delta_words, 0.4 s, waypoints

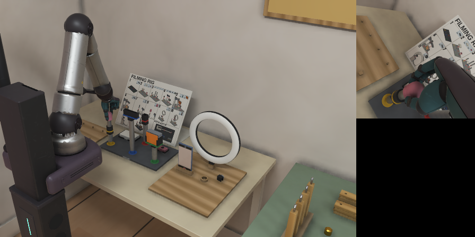R -327 865 1632, 0 100 1, 8 -1 100, 23, tips 16 23 125, 25 60 125, 7 62 124, -10 43 56, -22 42 51. Base. Camera 1781, 1 47 88, 100 -2 0

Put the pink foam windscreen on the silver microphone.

R left 1 down 5 near 4 tipnear 1 close 15t503537487i497485495m498482493r500500500l500500500 B500500500
